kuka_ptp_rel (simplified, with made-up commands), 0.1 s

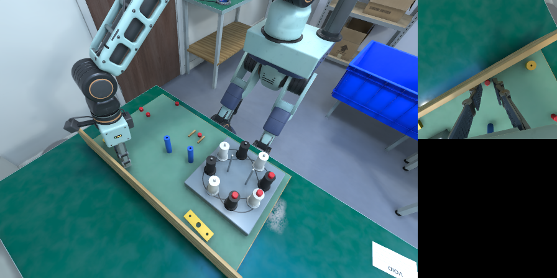R joints 14 67 3 64 -4 43 4, 671 -148 59, 10 -2 -100, -25 -97 0, 31. Torso joints 308. Base. Camera 760 233 589, -49 -34 -80, -63 77 6

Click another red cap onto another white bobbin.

PTP_REL {A1 -0.01, A2 0.55, A3 -0.03, A4 -0.22, A5 0.00, A6 -0.34, A7 0.00}
